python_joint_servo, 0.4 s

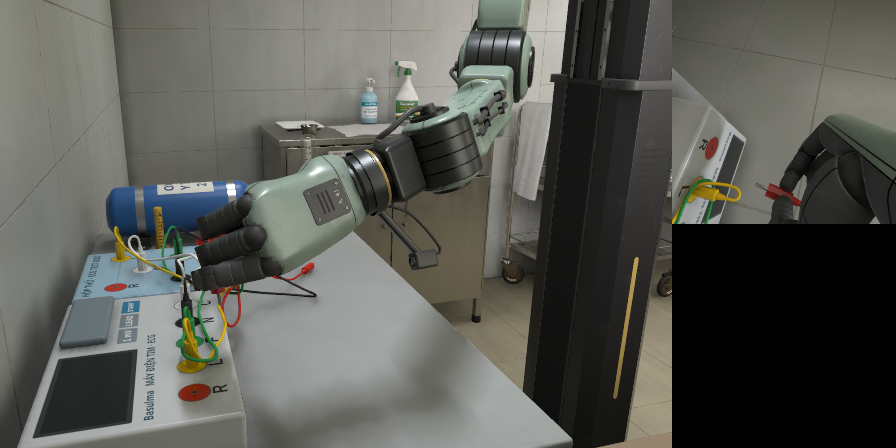R joints -58 20 64 -71 -47 12, 585 454 177, 80 -41 -45, 49 87 9, 0, tips 23 42 129, 25 66 131, 8 55 76, -14 52 68. Torso joints 811. Base. Camera 543 999 385, -15 -95 -29, -99 15 0
arm.servo_j([-1.017, 0.354, 1.118, -1.236, -0.817, 0.205])
arm.gripper.move(0.000)
arm.move_thumb(0.023, 0.042, 0.129)
arm.move_index(0.025, 0.066, 0.131)
arm.move_middle(0.008, 0.055, 0.076)
arm.move_ring(-0.014, 0.052, 0.068)
torso.move(0.811)
base.move(0.000, 0.000, 0.000)

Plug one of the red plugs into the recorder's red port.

arm.servo_j([-1.026, 0.507, 0.822, -1.458, -0.812, 0.442])
arm.move_thumb(0.025, 0.060, 0.119)
arm.move_index(0.029, 0.049, 0.120)
